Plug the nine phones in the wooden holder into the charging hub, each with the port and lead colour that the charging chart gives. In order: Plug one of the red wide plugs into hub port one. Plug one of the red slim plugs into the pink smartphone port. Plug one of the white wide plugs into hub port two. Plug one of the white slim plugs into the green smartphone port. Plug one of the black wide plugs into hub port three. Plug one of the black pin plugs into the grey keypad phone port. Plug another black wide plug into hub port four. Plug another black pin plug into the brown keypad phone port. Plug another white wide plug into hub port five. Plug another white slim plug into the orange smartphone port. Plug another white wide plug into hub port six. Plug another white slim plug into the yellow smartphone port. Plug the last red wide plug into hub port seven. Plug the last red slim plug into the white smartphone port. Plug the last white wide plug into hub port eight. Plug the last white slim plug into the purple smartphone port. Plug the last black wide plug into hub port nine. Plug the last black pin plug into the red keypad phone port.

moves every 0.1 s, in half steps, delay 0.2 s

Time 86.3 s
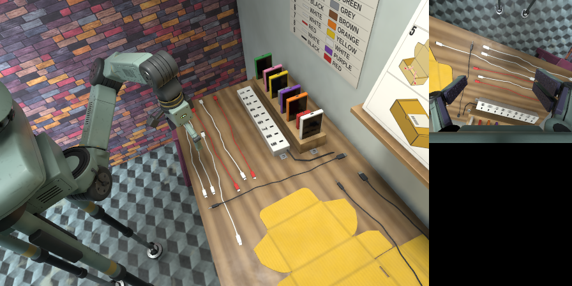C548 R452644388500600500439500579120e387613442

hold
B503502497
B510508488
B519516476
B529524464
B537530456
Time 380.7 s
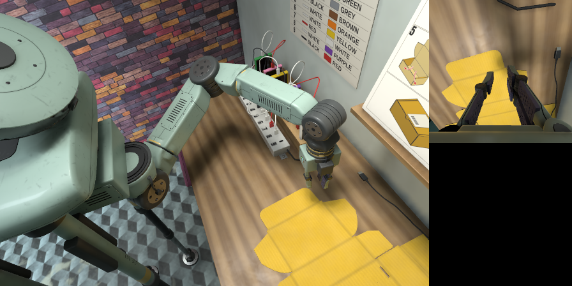C548 R542677355503600497597498526027e475619420

R563540522495500494500
R577514526
R580504526
R580498526
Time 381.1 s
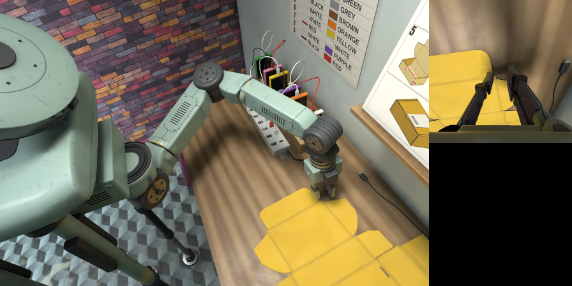C548 R551690358508599493595494531027e478625419

R580498526500500497500
R581498528
R579498528
R568498524
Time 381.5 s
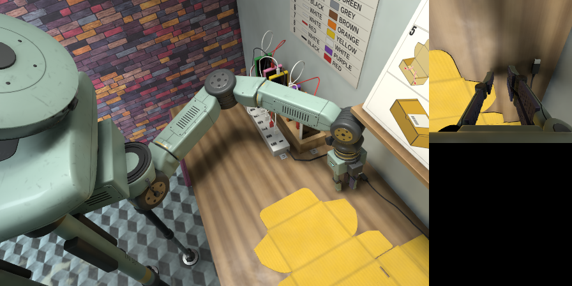C548 R568690363509599492595494531027e486627412

R557498520
R533498511
hold
hold
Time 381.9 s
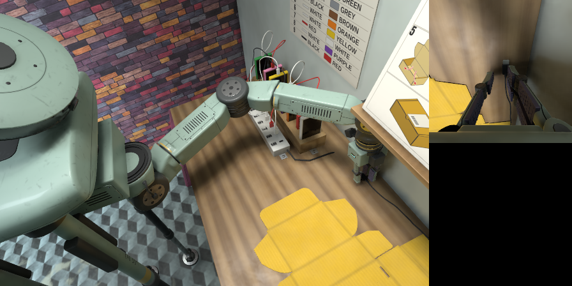C548 R582690368509599492595494531027e493630405

hold
hold
hold
hold
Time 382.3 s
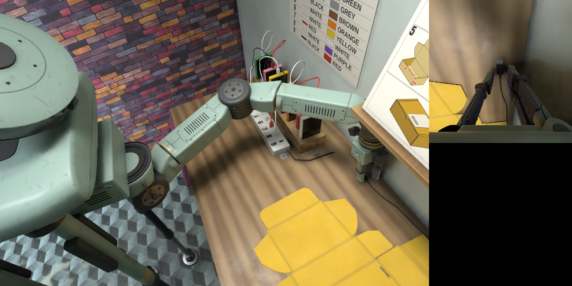C548 R582690368509599492595493531027e493629406

R500502494510498497496
R499504490519496494500
R501512489517496496500
R503518495512498498500
R503516497
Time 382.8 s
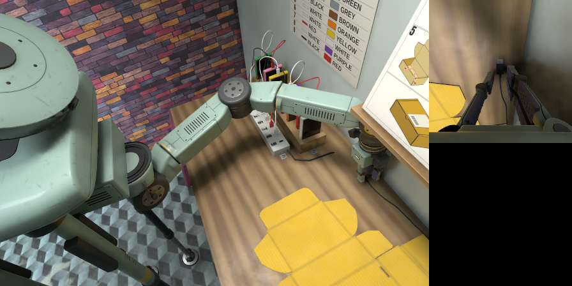C548 R582691367512599501594488532023e493627404

hold
hold
R498500501500500500489
hold
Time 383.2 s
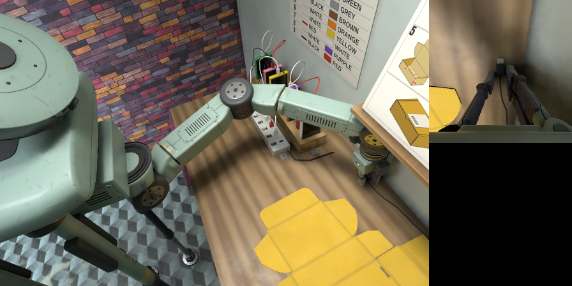C548 R583693366513599504594487532023e494627403

R500500500
hold
hold
R500500500500500500496
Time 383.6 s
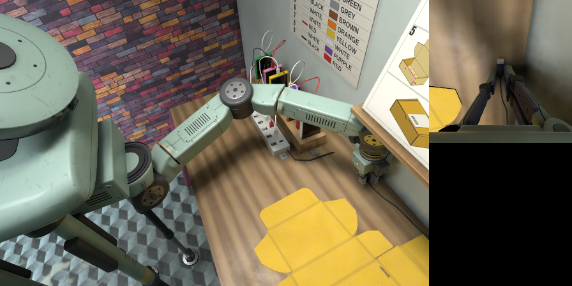C548 R583693366513599504594487532015e494627403

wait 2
R486490496
R468480490
R443482483
R423494474
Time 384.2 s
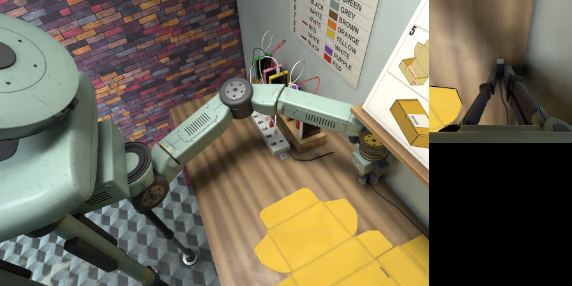C548 R581692366513599505594486532015e492626405

R414500470
R413500469
R412500470e462488532
R412500470
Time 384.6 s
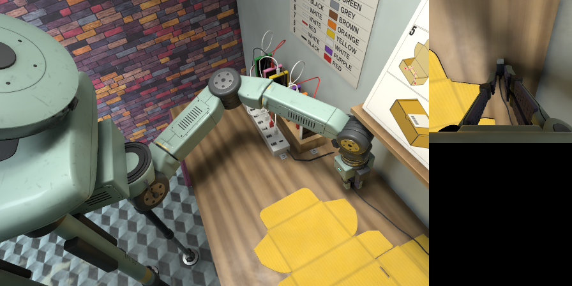C548 R565690361514599505594486532015e484621413

R412488470498500504500
R419468472498500507500
R446424480495500512500
R480388486490500516500
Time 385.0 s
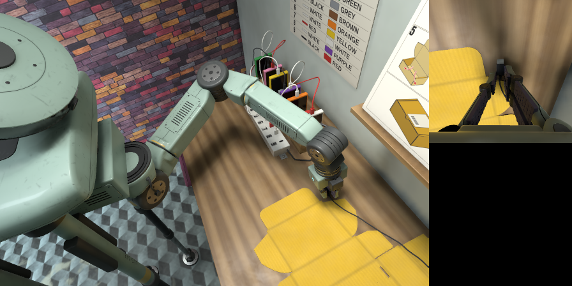C548 R546689355512599504594487532015e476616418

R499368474488500510500
R506366458486502499500e499462480
R509368443482502489500e510488487
R512372434482500481500e514498488
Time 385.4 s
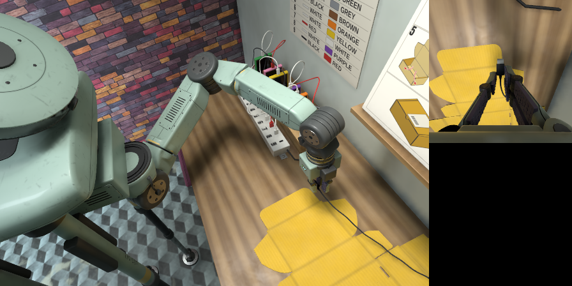C548 R542666350506600498595495532015e474608415

R515378435479500478500e510486484
R516372432478500477500e503472479
R514374433473498478500e502472480
R514370433471498478500e513488481
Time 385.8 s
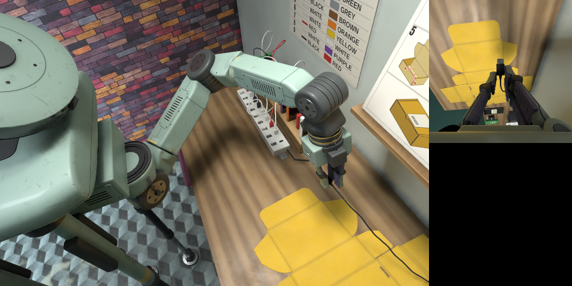C548 R544640337518597485594487533015e476605412

R514372436468498478500e523502481
R514370439468498478500e519496479
R515372443466496479500e510486478
R513368441463496479500e507482478
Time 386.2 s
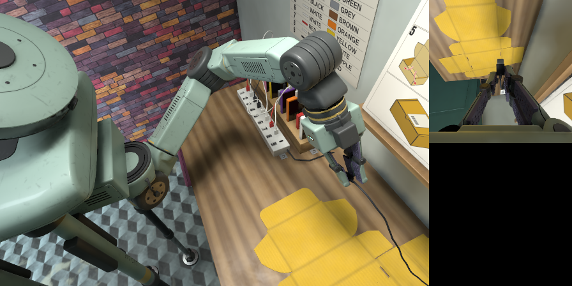C548 R546613324533588466591480538015e479602407

R512370443462496480500
R505376444463498481500e487466485
R466410450468502490500e451450505
R424454463477508501500e427454525
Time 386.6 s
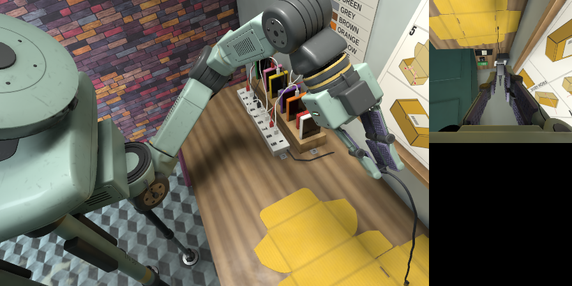C548 R548586312545571447587479545015e479596402

R398498485488512508500e426474539
R396530510499514514500e437496546
R414560547512512514500
R435578578522508513500
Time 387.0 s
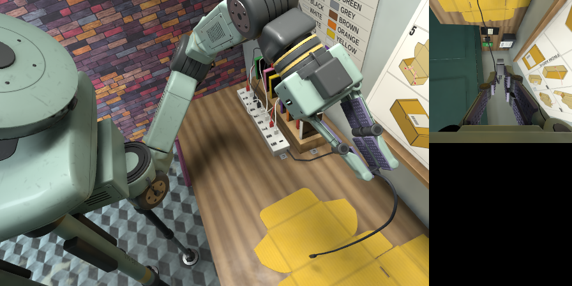C548 R532579306542564436589485543015e464590409

R456588600530504511500
R467588607535502510500
R470592610536500509500e456532540
R471592611535502507500
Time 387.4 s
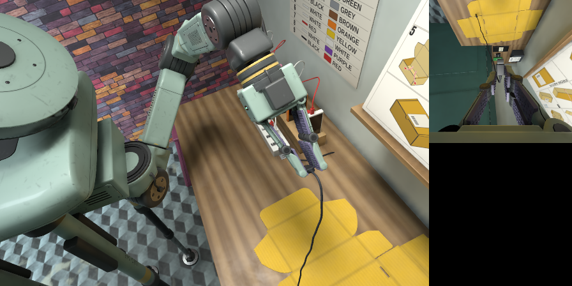C548 R520594322534576445592485537015e454596420

R474590609532506507500
R473592607532510507500
R473594607532520507500
R474594606531532508500
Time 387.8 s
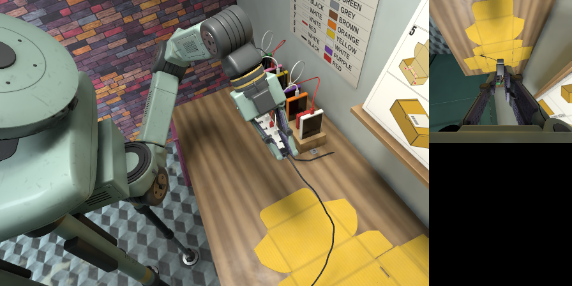C548 R514613345530588464593481531015e444605429

R477596603528548508500e475566532
R477600603528562508500e475568529
R478598595525574508500e464542520
R481596589522584507500e454514510
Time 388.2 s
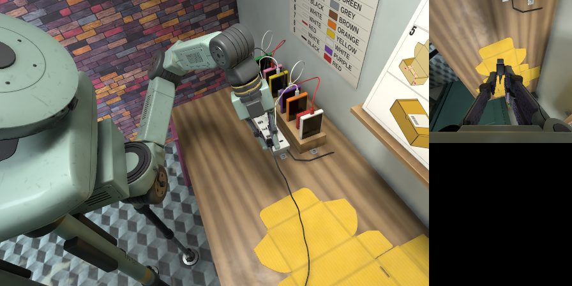C548 R510633367519595476598481500015e438618436

R483592585522588505500e459500504
R485592584522590505500e463498503
R486590580521590500500e467508504
R488594576521586497500e461508504
